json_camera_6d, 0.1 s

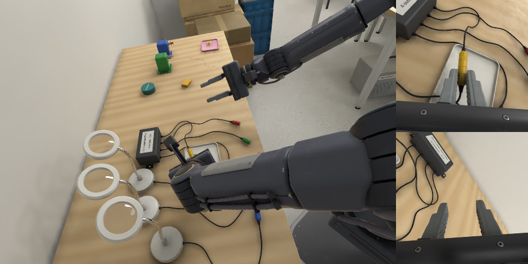R 31 -129 718, -90 32 30, -40 -87 -27, 40. L -14 80 630, -3 -11 99, 87 -49 -3, 12. Camera 576, -15 -66 -74
{"right": {"position": [0.031, -0.129, 0.718], "rotation": [-0.172, 0.364, -0.915, -0.404, -0.874, -0.271], "gripper": 0.040}, "left": {"position": [-0.014, 0.080, 0.630], "rotation": [-0.490, -0.865, -0.107, 0.871, -0.490, -0.027], "gripper": 0.012}}

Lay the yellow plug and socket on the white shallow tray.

{"right": {"position": [0.031, -0.129, 0.718], "rotation": [-0.172, 0.364, -0.915, -0.404, -0.874, -0.271], "gripper": 0.040}, "left": {"position": [-0.017, 0.085, 0.631], "rotation": [-0.353, -0.930, -0.102, 0.933, -0.358, 0.036], "gripper": 0.000}}
